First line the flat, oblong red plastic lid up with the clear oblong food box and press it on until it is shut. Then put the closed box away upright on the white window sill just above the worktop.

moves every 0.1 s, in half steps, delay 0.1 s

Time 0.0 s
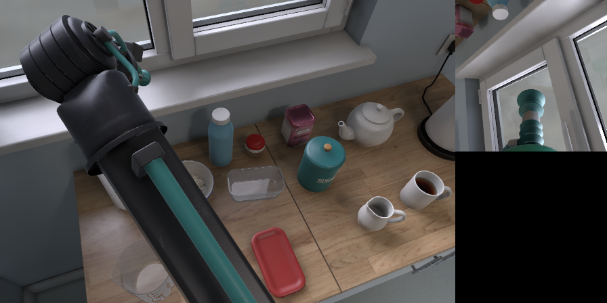C555 R470589346512573568402497521040e479564295

hold
R508506503499500503500
R519518506498500505500
R537536513497502512500
R557554521494502519500
R572568525492502524500
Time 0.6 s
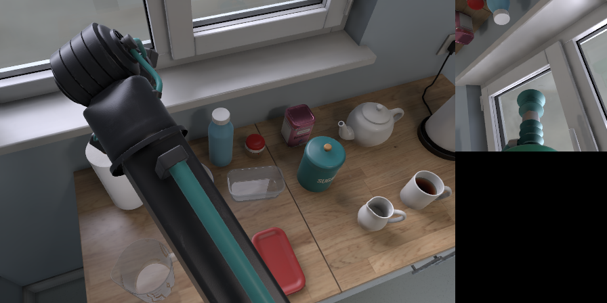C555 R476594348508574566403491522040e484567297

R578572529493502526500
R578574529493502526500
R580578528493504526500
R578580524492504524500
R578582518491504522500
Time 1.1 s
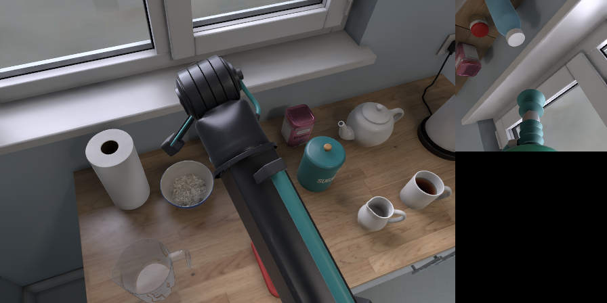C555 R496613355492579561408471525040e508582304

R575584512492506520500
R574586506494508519500
R572590498493510517500
R568592489494510514500
R562594481494510510500
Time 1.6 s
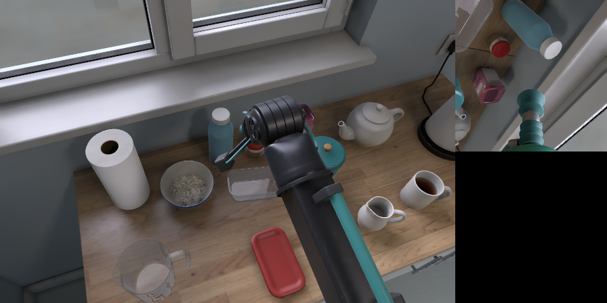C555 R515636357482581556416458534040e530601307

R558596474495512507500
R553594468494514505500
R549596459493514503500
R543594450489512501500
R537592444485512501500
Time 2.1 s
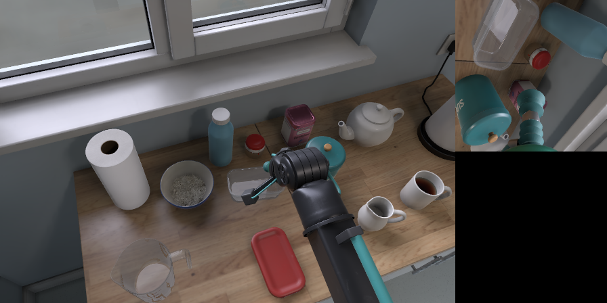C555 R529661349484583553423456545040e543622300

R531588440483514502500
R528590433480514501500
R523588429478512500500
R520586426478512500500
R516582428478512500500
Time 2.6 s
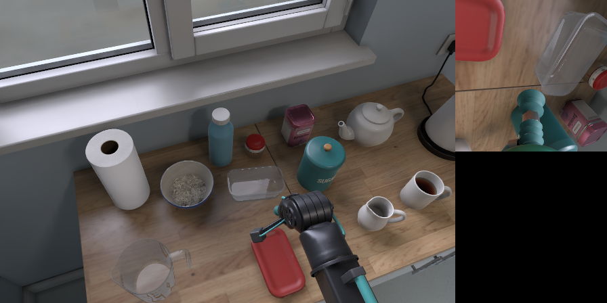C555 R537686330489591539429465562040e549642287

R515576430477512498500
R510558444481508498500
R508542461488506499500
R505522478493504499500
R503508492
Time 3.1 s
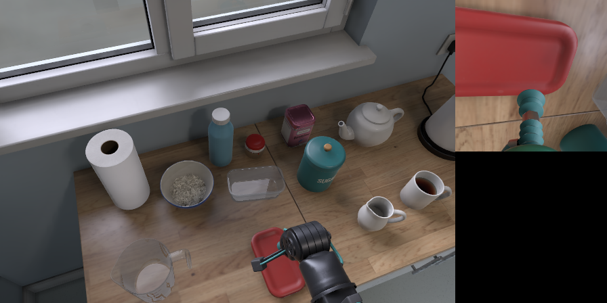C555 R539700318492596527434474570040e550651281

hold
hold
R500500500500500500460
R501506497496502500500
R502514495490506498500
R504526494483512497500
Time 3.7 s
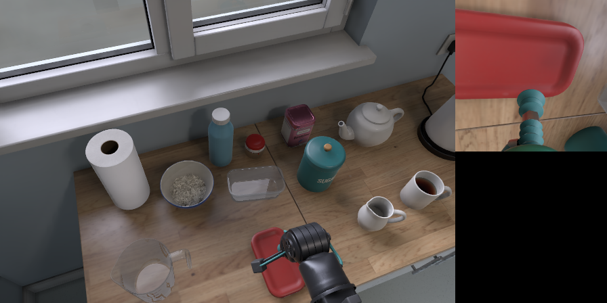C555 R539701317493597525435477572040e550653282

R505536491477516498500
R505542488476516496500
R505542491480514496500
R504540494486510498500
R501532497493504499500
